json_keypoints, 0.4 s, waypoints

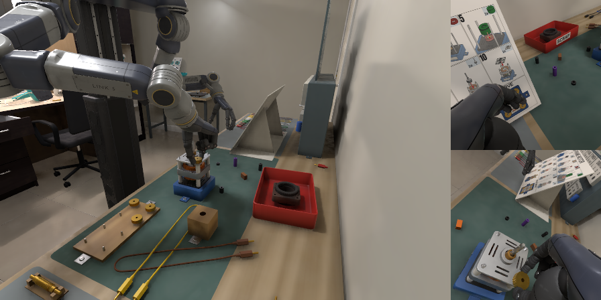R 454 -74 935, 0 0 -100, -8 100 0, 11, tips 15 28 124, 15 64 126, 6 43 74, -10 40 66, -21 39 60. L 242 306 903, 1 -42 -91, -100 -2 0, 95, tips 15 8 124, 21 -101 126, 4 -102 125, -13 -102 121, -28 -100 105. Base. Camera 855 -502 1202, -53 75 -39, 81 59 2
{"right": {"points": [453.7, -74.3, 1054.7, 454.8, -89.5, 934.7, 452.4, -58.3, 934.7], "thumb": [14.7, 27.5, 124.4], "index": [15.3, 64.1, 125.8], "middle": [6.3, 43.4, 74.2], "ring": [-10.0, 40.4, 65.9], "little": [-21.4, 38.9, 59.5]}, "left": {"points": [240.0, 356.9, 1011.7, 184.0, 304.8, 902.8, 299.1, 307.1, 903.3], "thumb": [15.1, 8.3, 124.2], "index": [20.6, -101.5, 125.5], "middle": [3.5, -102.2, 125.2], "ring": [-13.0, -102.2, 121.5], "little": [-27.8, -100.0, 104.7]}, "base": [0.0, 0.0, 0.000]}

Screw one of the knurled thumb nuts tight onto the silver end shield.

{"right": {"points": [454.0, -74.5, 1053.8, 452.8, -84.4, 933.8, 455.4, -64.5, 933.8], "thumb": [15.8, 36.1, 122.8], "index": [16.3, 58.6, 124.1], "middle": [6.4, 43.5, 69.1], "ring": [-10.0, 40.4, 60.7], "little": [-20.4, 39.4, 55.7]}, "left": {"points": [240.4, 356.9, 1011.7, 184.4, 304.8, 902.8, 299.5, 307.1, 903.4], "thumb": [15.1, 8.1, 124.2], "middle": [3.5, -102.4, 125.2], "ring": [-13.0, -102.4, 121.4], "little": [-28.1, -101.0, 104.4]}, "base": [-0.1, -0.2, 0.000]}
